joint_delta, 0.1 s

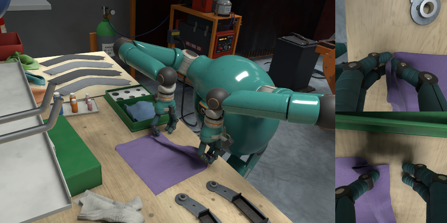R joints 127 48 -78 117 -75 85 96, 386 -14 18, 0 1 -100, -100 0 0, 36, tips 0 -28 146, 12 26 146, -12 26 147. L joints 147 88 -106 133 -68 79 68, 377 221 35, 0 1 -100, 100 0 0, 0, tips 0 4 143, 12 -7 145, -12 -6 146. Torso joints 374. Base. Camera 978 697 654, -56 -66 -51, -79 61 7

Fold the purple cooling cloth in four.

R500502502514503498512499t500500500i500500500m500499500 L500500500500500500500501t500493497i500507497m500507497
